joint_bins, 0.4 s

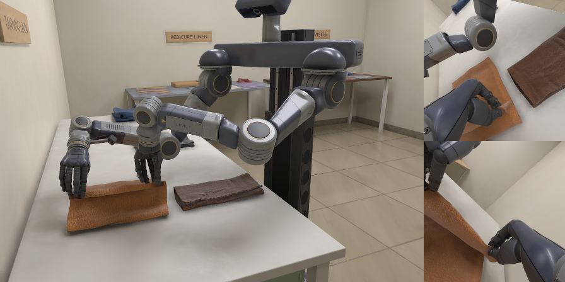R joints 23 48 2 58 57 -88 -80, 633 -258 896, 32 26 -91, 43 81 39, 0, tips 15 39 125, 21 55 127, 5 53 127, -12 47 122, -27 49 109. L joints -12 72 -63 57 78 -89 -55, 447 -140 899, 12 23 -96, 46 85 26, 0, tips 16 -35 125, 21 -50 125, 8 -51 125, -13 -48 122, -28 -49 109. Torso joints 540. Base. Camera 1031 611 1301, -71 -64 -28, -66 75 -3

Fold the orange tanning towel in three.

140 116 142 112 149 126 96 0 128 128 128 128 128 128 128 128 128 128 128 128 128 128 128 106 128 115 113 118 138 137 0 128 128 128 128 128 128 128 128 128 128 128 128 128 128 128 128 128 128 128
